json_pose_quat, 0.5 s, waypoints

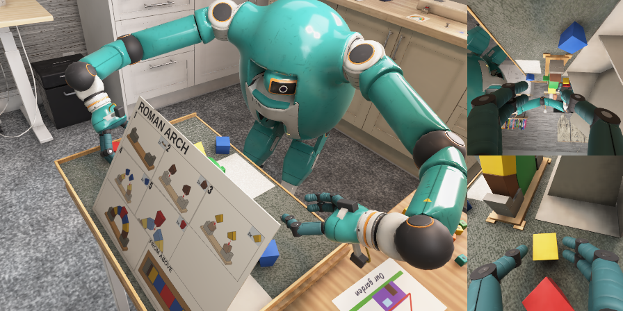R 573 -155 60, -3 64 -77, 100 4 0, 54, tips 0 -36 146, 12 35 147, -12 36 147. L 540 305 155, -24 -81 -53, 96 -28 0, 52, tips 0 35 145, 12 -34 146, -12 -34 146. Base. Camera 995 423 648, -65 -41 -64, -58 81 8
{"right": {"position": [0.573, -0.155, 0.060], "rotation": [0.244, -0.652, -0.679, -0.234], "gripper": 0.054, "thumb": [0.000, -0.036, 0.146], "index": [0.012, 0.035, 0.147], "middle": [-0.012, 0.036, 0.147]}, "left": {"position": [0.540, 0.305, 0.155], "rotation": [0.291, 0.701, 0.524, -0.386], "gripper": 0.052, "thumb": [0.000, 0.035, 0.145], "index": [0.012, -0.034, 0.146], "middle": [-0.012, -0.034, 0.146]}, "base": [0.000, 0.000, 0.000]}

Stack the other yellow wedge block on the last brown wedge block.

{"right": {"position": [0.573, -0.150, 0.042], "rotation": [0.243, -0.653, -0.678, -0.235], "gripper": 0.051, "thumb": [0.000, -0.033, 0.145], "index": [0.012, 0.032, 0.146], "middle": [-0.012, 0.032, 0.146]}, "left": {"gripper": 0.053, "thumb": [0.000, 0.036, 0.145]}}
